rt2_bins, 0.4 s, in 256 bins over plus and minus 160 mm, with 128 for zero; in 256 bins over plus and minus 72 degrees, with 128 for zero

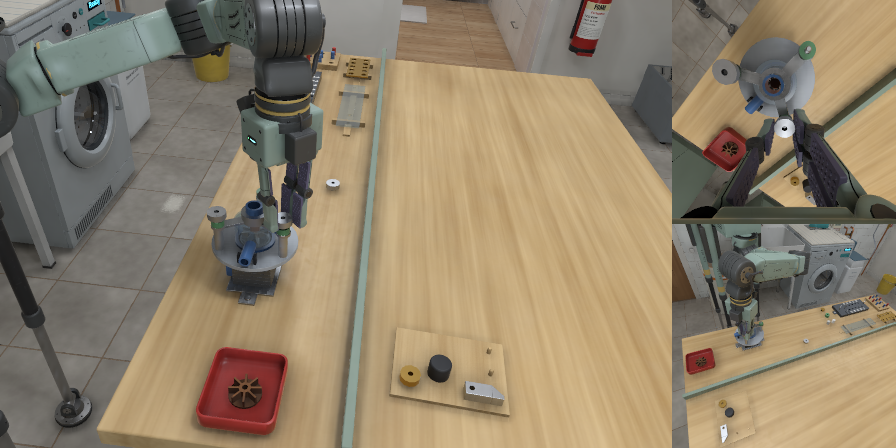R 668 -277 989, 0 -1 -100, 87 50 0, 23. Camera 617 -852 1413, 17 78 -60, 98 -16 6

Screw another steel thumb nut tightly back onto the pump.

0 128 128 130 128 128 141 174
